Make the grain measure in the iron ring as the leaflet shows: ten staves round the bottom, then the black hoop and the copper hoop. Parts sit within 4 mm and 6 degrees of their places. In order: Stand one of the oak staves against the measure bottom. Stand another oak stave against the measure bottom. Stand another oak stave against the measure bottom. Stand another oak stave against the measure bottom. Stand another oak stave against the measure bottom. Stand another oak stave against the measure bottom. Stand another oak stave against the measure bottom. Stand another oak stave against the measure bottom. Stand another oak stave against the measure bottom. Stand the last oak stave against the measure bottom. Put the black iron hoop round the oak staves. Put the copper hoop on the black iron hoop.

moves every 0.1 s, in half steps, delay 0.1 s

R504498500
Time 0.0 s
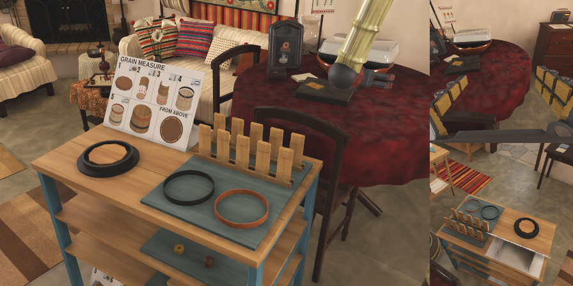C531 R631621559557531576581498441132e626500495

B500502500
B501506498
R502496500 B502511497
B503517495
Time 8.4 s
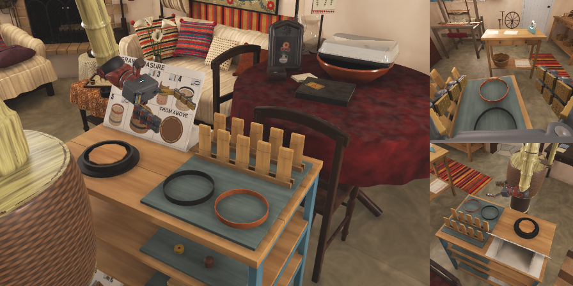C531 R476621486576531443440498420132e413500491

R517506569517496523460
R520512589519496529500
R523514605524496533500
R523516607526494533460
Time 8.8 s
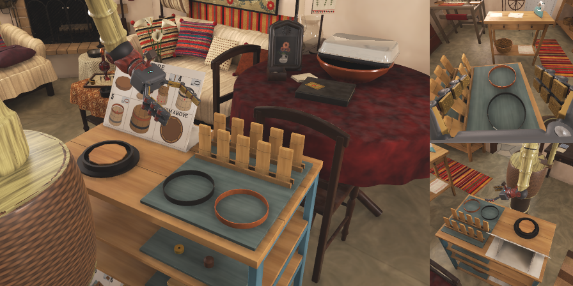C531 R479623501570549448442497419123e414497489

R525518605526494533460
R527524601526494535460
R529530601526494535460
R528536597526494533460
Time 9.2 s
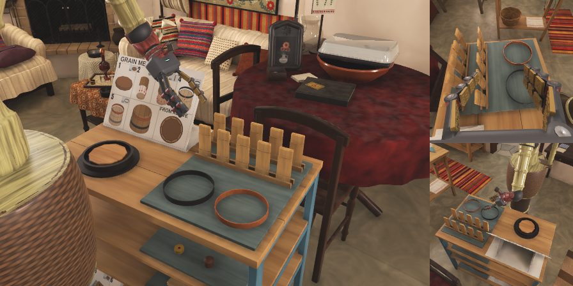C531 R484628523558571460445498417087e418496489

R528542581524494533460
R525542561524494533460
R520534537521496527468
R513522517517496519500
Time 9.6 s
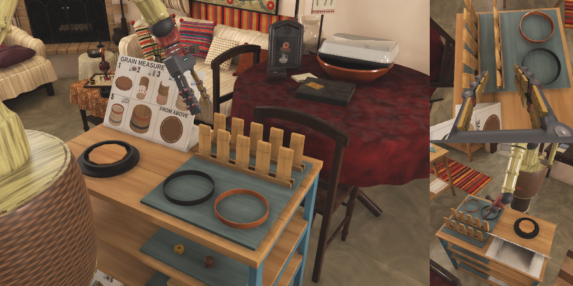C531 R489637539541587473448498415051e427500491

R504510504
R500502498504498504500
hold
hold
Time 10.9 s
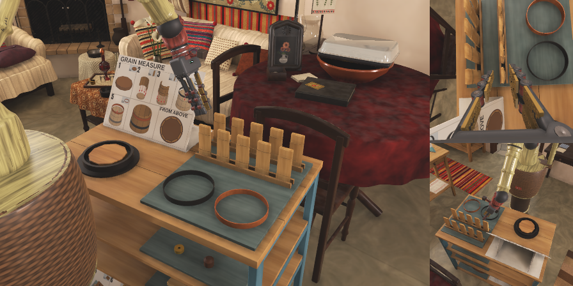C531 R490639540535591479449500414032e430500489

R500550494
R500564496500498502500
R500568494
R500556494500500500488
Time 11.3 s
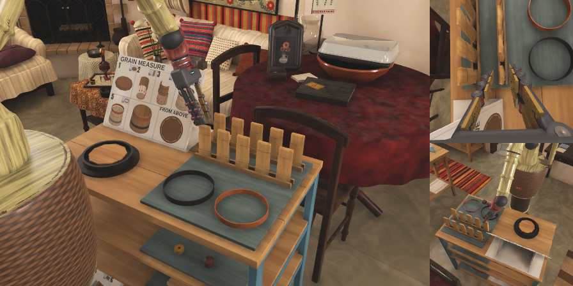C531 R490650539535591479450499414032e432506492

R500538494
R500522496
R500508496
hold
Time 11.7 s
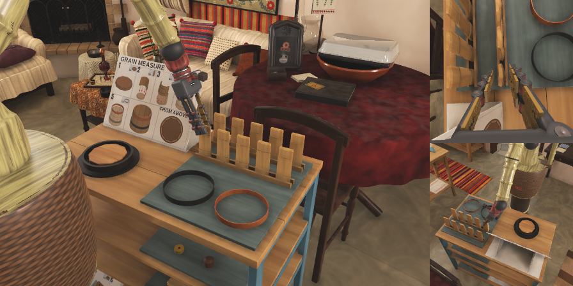C531 R490658539535591478449499414032e434512495

hold
R502496498502498500475
hold
R500498496500500500500
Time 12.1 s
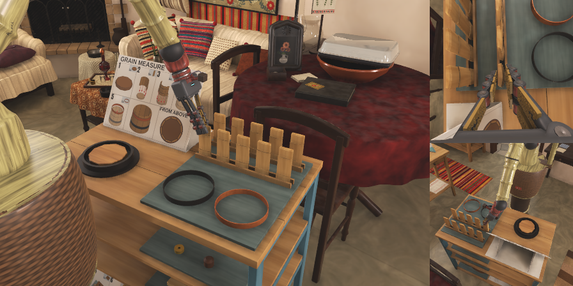C531 R490658539535591479450500413014e434512495

hold
hold
hold
R500494498
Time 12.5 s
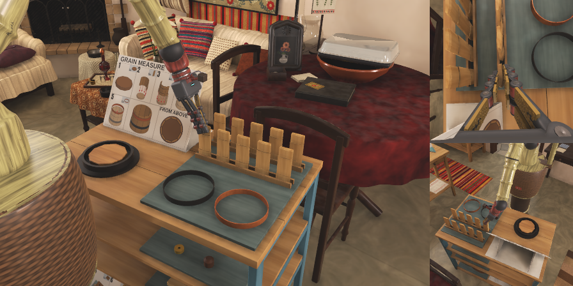C531 R490658539535591479450499414009e434512495

R500476498
R498454498
R484432501502506500500
R466424502502516500500
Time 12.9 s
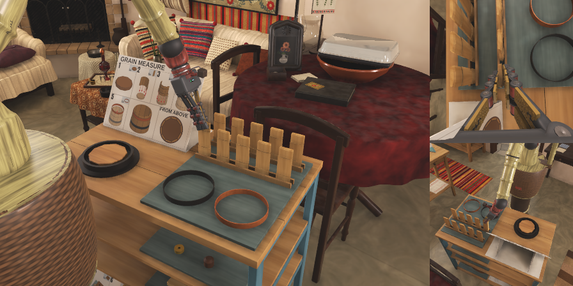C531 R490653539535591479450500414009e433510494

R444440507502528500500
R428464511502538498500
R419486514500542498500
R419492514502542498500
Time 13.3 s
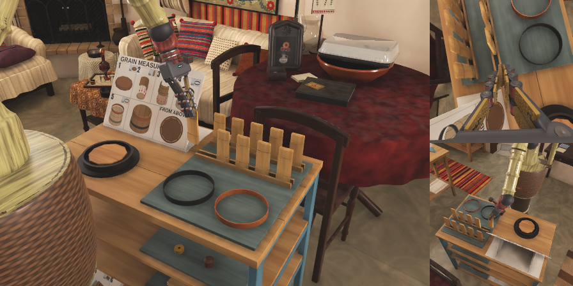C531 R478643541532591474433502426009e427502493

R418496512502542500500
R420496510504544498500
R418498510502544498500
R418498510502544498500
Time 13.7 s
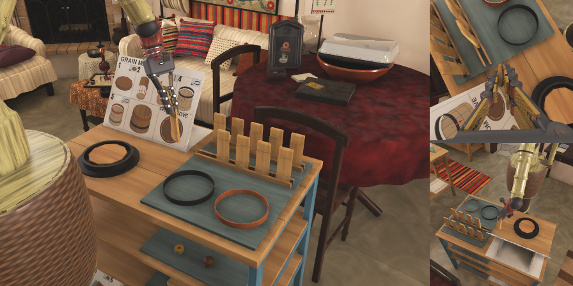C531 R462642544525591467415505448009e420503496

R418498512502542498500
R418498512502542498500
R418498512502544498500
R418498512502544498500
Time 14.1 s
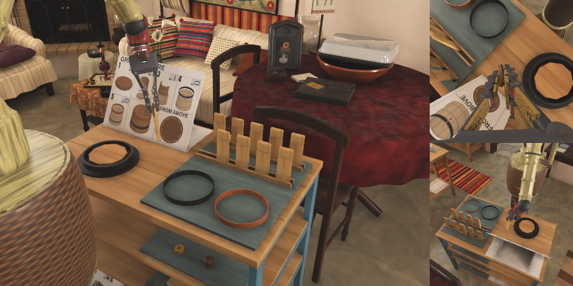C531 R446642547517591462404508474009e414505499

R420498512502544498500
R420498510500542498500
R420496510500542498500
R418496512500544498500
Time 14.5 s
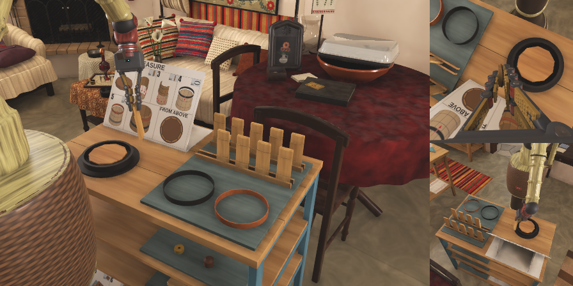C531 R430642549508591459401511503009e408506502

R418498512500544498500
R418498510500544498500
R420498510500542498500
R420498510500542498500
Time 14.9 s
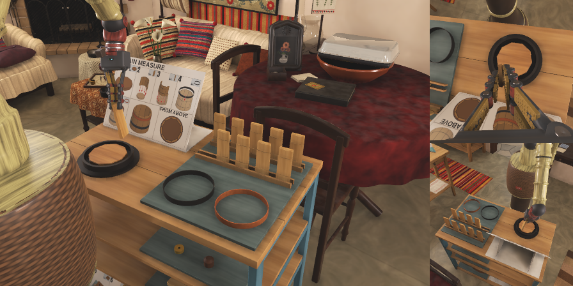C531 R413642552498591458406513532009e403507504

R420502510498542498500
R420506510498544498500
R424514511498544498500
R432520509500542498500
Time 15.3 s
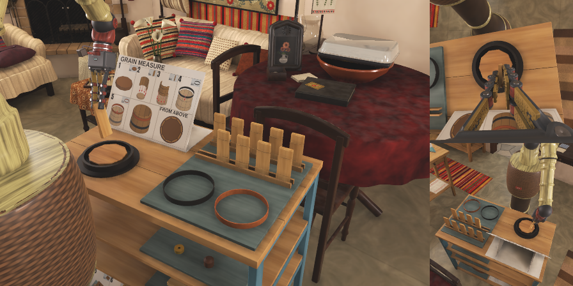C531 R397643555488590458420516557009e398509505

R452522504500534500500
R474520499500526500500
R492512496
R500504496500506500500
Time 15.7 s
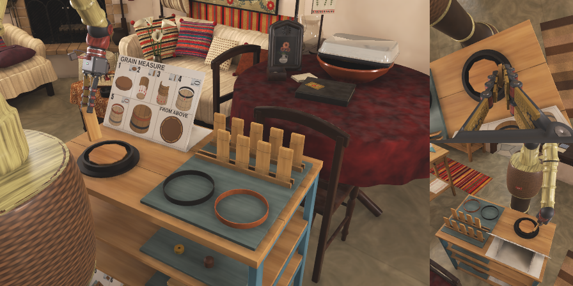C531 R389648556481590461434518573009e396511507

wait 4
R500496498
hold
hold
R500496498
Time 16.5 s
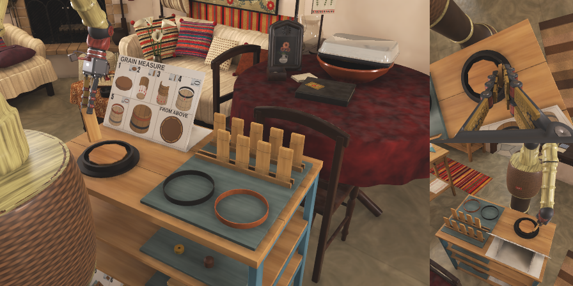C531 R389648556480590461435518574009e396512507

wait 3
R506500494500498502500
R510504492500496502500
R512514489
R508520494
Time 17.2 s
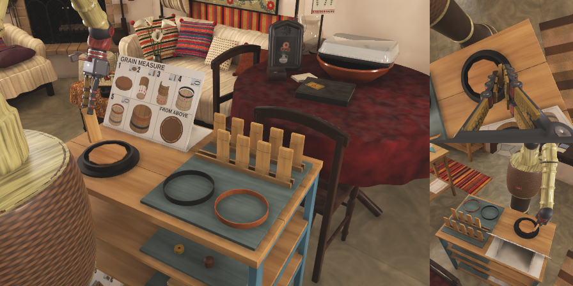C531 R389649556480590461434517573009e396512507

R504520494
R502512498
R500504498502500502500
R500498498504500504500
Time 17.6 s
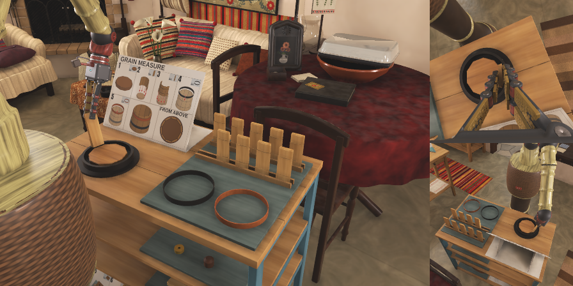C531 R390653555480590461433517573009e397515509

R508496490512500509500
R515496481517500513500
R517502477517500515500
R515508481513500511500
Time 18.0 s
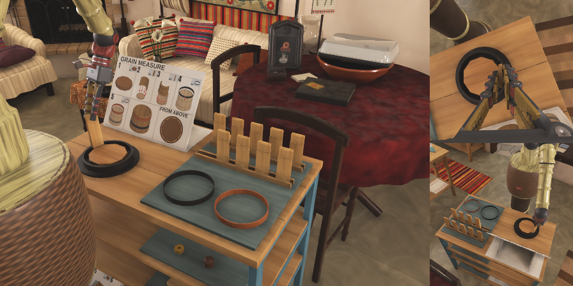C531 R391654554475591467433508573009e400512506

R509516488508500508500
R504518494
R500514498
R500510496
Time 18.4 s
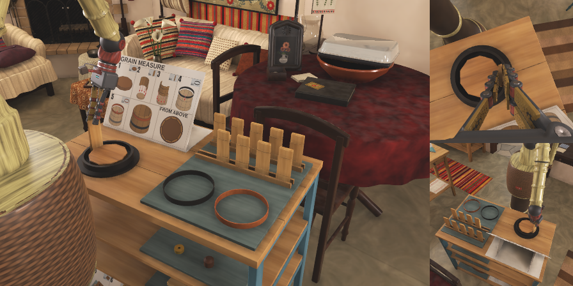C531 R394657552469591473433500574009e403512505

R500504496
hold
hold
R500498496500500500515
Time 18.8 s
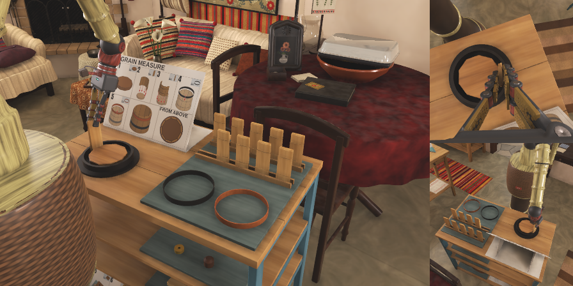C531 R393659552470591473433500574009e403513505

hold
hold
hold
R502496498
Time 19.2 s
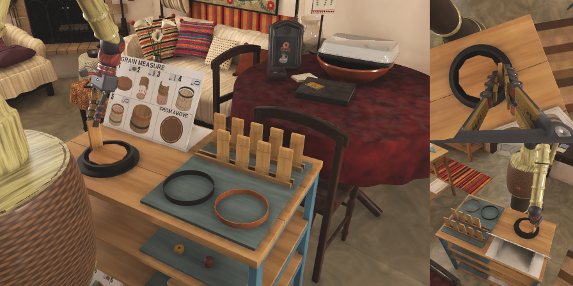C531 R393659552470591473433500574012e403513505

hold
R502492498
R500476496
R502454496500498500508
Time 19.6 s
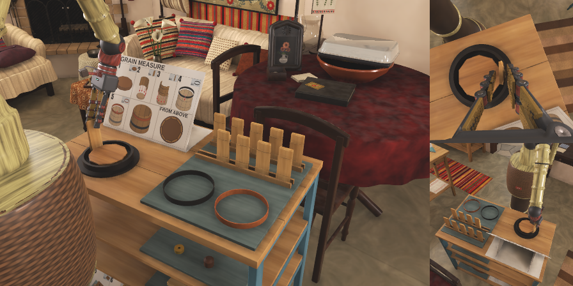C531 R394659552470591472433500574024e403513505

R512432495500492500500
R528422491500484500500
R555436487500472500500
R577458482500464500500
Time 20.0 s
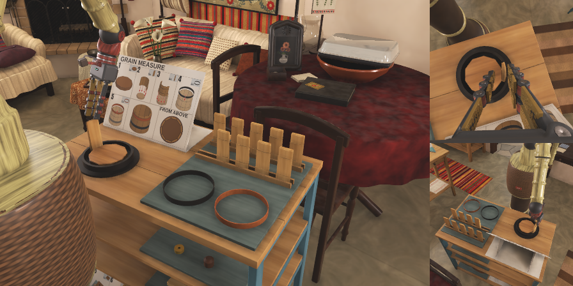C531 R396648551471591471429500570030e403505501

R591482480498460500500
R593492480498458500500
R593496480498458500500
R593496480500456498500
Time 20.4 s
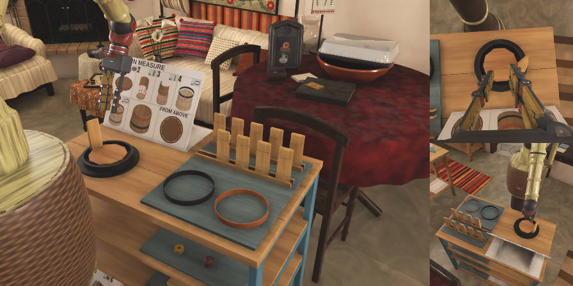C531 R412642548479591465413499550032e409504500

R593496478500456498500
R591498478500458498500
R593498478500458498500
R593498480500458498500
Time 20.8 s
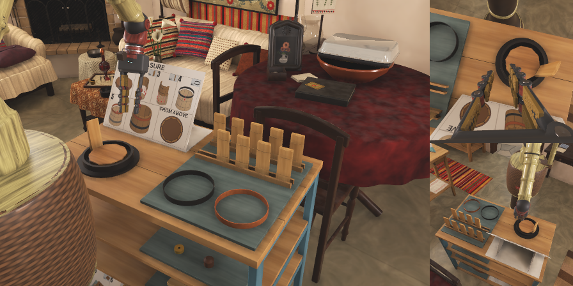C531 R430642545490591460403499523032e415505499

R593498480500458498500
R593498480500458498500
R593498478500456498500
R593498478500456498500
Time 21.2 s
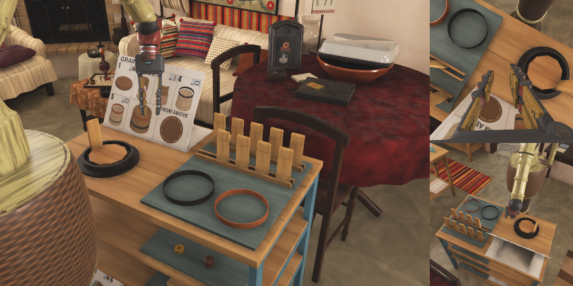C531 R449642541501591459400499494032e420506497

R593498476500458498500
R593498478500458498500
R593498478500458498500
R593498480500458498500
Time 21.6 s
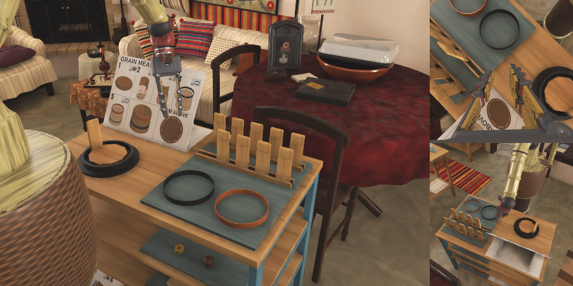C531 R467642538513591461406498466032e426506495

R593496478500458498500
R593496478500456498500
R593498478502456498500
R593500478502458498500
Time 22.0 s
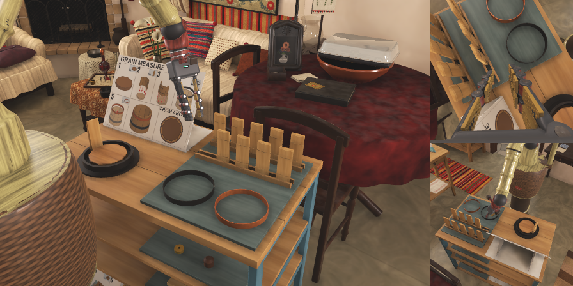C531 R485642534523591466420498441032e432505491

R587506478500458498500
R577514480500460498500
R551520486500466498500
R528520491500474498500
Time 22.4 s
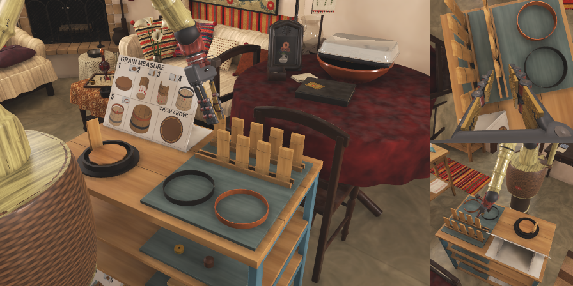C531 R502644530532591474440499420032e439505486

R508512496
hold
hold
hold
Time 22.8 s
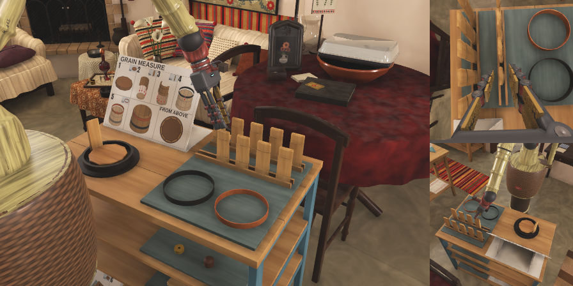C531 R506647529535591478449499414032e440506486

hold
R502512498
R502526498
R500544498
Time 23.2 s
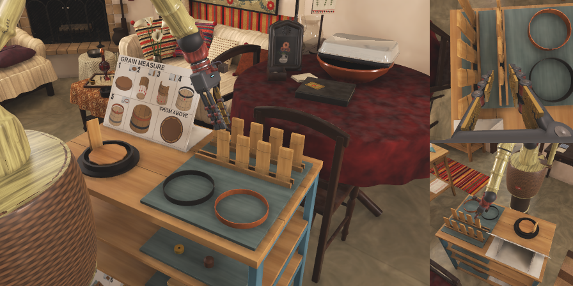C531 R506648529535591478449499414032e440506486

R500546500502498500488
R498540496
R498524498
R498508498
